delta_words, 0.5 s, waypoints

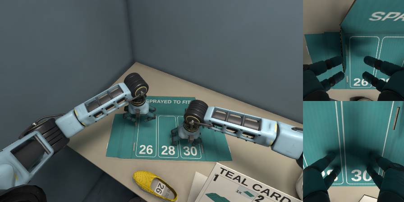R 149 628 266, 0 100 0, 100 0 -3, 76, tips 18 -47 131, 19 45 131, -19 39 131, -19 -38 131. L -51 583 352, 1 100 1, 100 -1 -3, 36, tips 19 26 111, 19 -26 110, -19 -26 110, -19 26 111. Base. Head 9 52. Camera 644, 0 79 61, 100 0 0

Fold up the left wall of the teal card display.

R right 2 down 11 near 1 tipaway 0 open 2t500500500i500501500m500507500r500492501 L left 94 down 4 near 27 tipaway 1 ccw 7 tipright 19 close 1t500500500i500499500m500500500r500500500 B500500500
